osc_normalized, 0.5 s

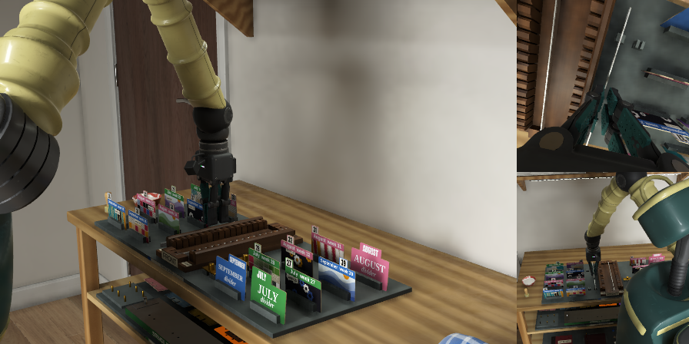R 734 -54 63, 0 0 -100, 36 93 0, 8. Camera -486 -1029 541, 80 56 -24, 57 -82 -2

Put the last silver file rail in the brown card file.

[-0.002, -0.003, -0.154, 0.000, 0.000, 0.000, 0.84]
